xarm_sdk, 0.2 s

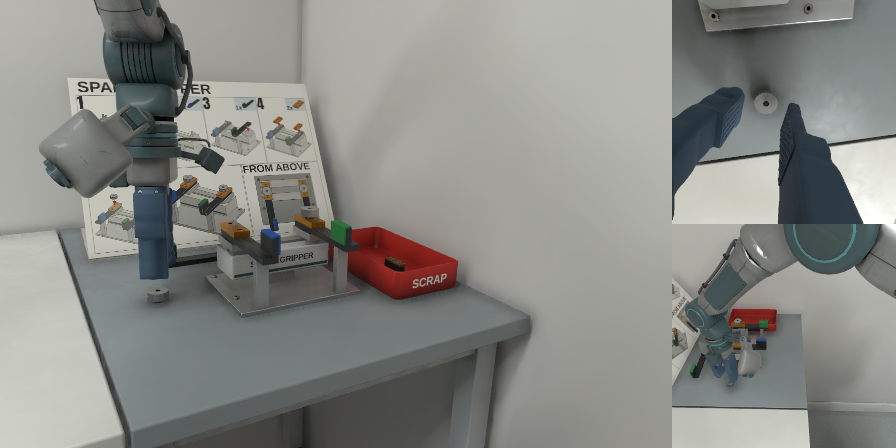R 628 -237 50, -11 3 -99, -97 23 11, 38. Base. Camera -23 -195 280, 89 -38 -26, -39 -92 3
arm.set_servo_cartesian([627.9, -236.6, 49.8, 173.4, -0.1, -103.5])
arm.set_gripper_position(363)
base.move(0.0, 0.0, 0.0)

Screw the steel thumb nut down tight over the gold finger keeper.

arm.set_servo_cartesian([628.2, -236.7, 27.0, 173.4, -0.1, -103.5])
arm.set_gripper_position(335)
base.move(0.1, 0.0, 0.0)
